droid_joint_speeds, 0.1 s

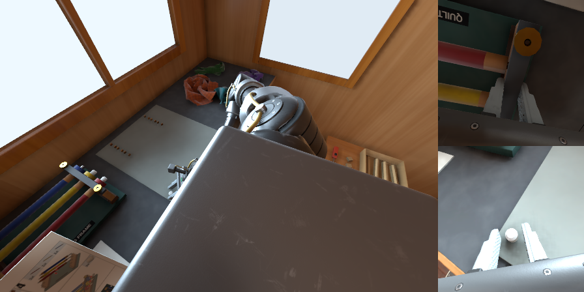R joints 47 59 -118 124 25 -38 -127, 379 -229 29, 57 42 -71, 59 -80 0, 34. L joints 85 8 -117 38 -69 17 -58, 668 234 103, 0 1 -100, 5 100 1, 22. Torso joints 867. Base. Head -64 53. Camera 83 -67 705, 26 -55 -80, -90 -44 0

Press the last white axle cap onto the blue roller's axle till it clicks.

[-0.01, -0.02, 0.01, -0.02, 0.00, 0.00, 0.01, 0.69, 0.00, 0.00, 0.00, -0.01, 0.00, 0.01, 0.00, 1.00, 0.000, 0.000, 0.000, 0.00, 0.00, 0.00]
